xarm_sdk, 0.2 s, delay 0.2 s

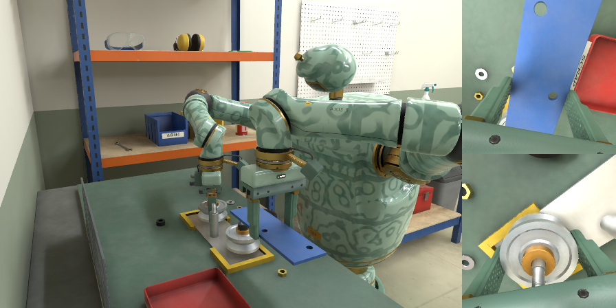R 461 -74 53, -2 1 -100, 42 91 0, 78. L 483 237 149, 0 1 -100, 100 -2 0, 66. Base. Camera 822 716 446, -45 -85 -26, -88 47 0
right.set_servo_cartesian([461.3, -73.7, 52.6, 179.8, -1.1, 155.4])
right.set_gripper_position(602)
left.set_servo_cartesian([482.5, 237.0, 148.7, -179.9, -0.3, 88.8])
left.set_gripper_position(510)
base.move(0.0, 0.0, 0.0)

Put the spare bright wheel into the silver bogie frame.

right.set_servo_cartesian([460.9, -73.9, 49.3, 179.7, -1.0, 155.5])
right.set_gripper_position(535)
left.set_servo_cartesian([481.8, 236.9, 151.0, -179.9, -0.3, 88.8])
left.set_gripper_position(429)
